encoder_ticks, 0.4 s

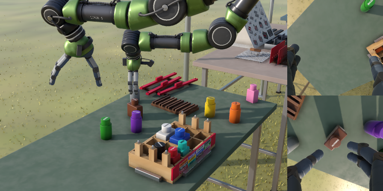R joints 1 26 63 -40 -84 -95, 629 -306 919, 0 0 -100, -11 99 0, 44, tips 0 -31 146, 12 31 147, -12 30 147. L joints -8 60 31 20 -116 32, 737 88 1092, 17 -2 -99, -92 -36 -15, 126, tips 0 75 145, 12 -74 147, -12 -74 147. Torso joints 769. Base. Camera 310 1200 1529, 17 -91 -39, -98 -18 -1
2065,2340,2767,1593,1093,962,44,0,-31,146,12,31,147,-12,30,147,1951,2733,2399,2280,731,2417,126,0,75,145,12,-74,147,-12,-74,147,769,0,0,2048

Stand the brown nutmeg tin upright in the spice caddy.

2066,2349,2699,1587,1139,1000,38,0,-28,145,12,27,146,-12,27,146,1952,2733,2396,2279,733,2416,126,0,75,145,12,-74,147,-12,-74,147,769,0,0,2048
